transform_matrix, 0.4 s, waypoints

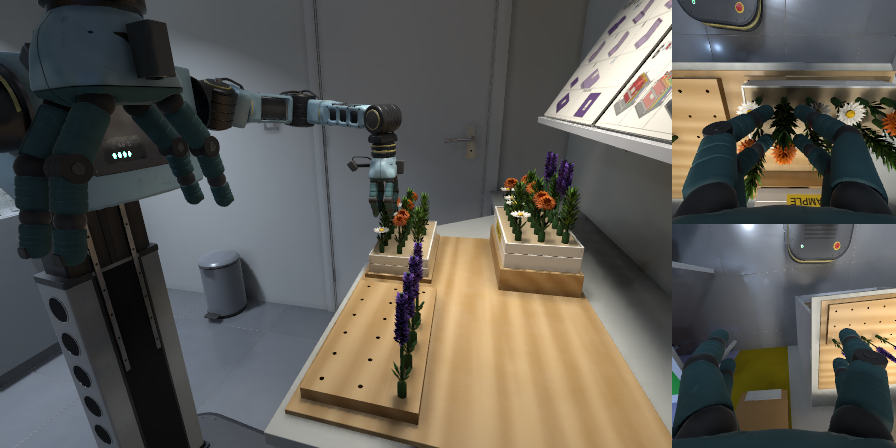R 439 -250 347, 0 0 -100, 0 100 0, 112, tips 19 -66 131, 19 66 131, -19 66 131, -19 -66 131. L 430 394 162, 0 0 -100, -9 100 0, 20, tips 19 18 131, 19 -18 131, -19 -19 131, -19 19 131. Base. Camera 685 -422 413, -41 85 -32, 91 42 -6
right matrix: -1.000 0.000 -0.001 0.439 0.000 1.000 -0.002 -0.250 0.001 -0.002 -1.000 0.347; gripper: 0.112; thumb: 0.019 -0.066 0.131; index: 0.019 0.066 0.131; middle: -0.019 0.066 0.131; ring: -0.019 -0.066 0.131
left matrix: -0.996 -0.090 0.004 0.430 -0.090 0.996 0.000 0.394 -0.004 0.000 -1.000 0.162; gripper: 0.020; thumb: 0.019 0.018 0.131; index: 0.019 -0.018 0.131; middle: -0.019 -0.019 0.131; ring: -0.019 0.019 0.131
base: 0.000 0.000 0.000

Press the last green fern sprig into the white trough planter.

right matrix: -1.000 0.000 -0.001 0.439 0.000 1.000 0.000 -0.250 0.001 0.000 -1.000 0.346
left matrix: -0.996 -0.090 0.003 0.432 -0.090 0.996 0.001 0.390 -0.003 0.001 -1.000 0.207; gripper: 0.025; thumb: 0.019 0.020 0.131; index: 0.019 -0.020 0.131; middle: -0.019 -0.021 0.131; ring: -0.019 0.021 0.131
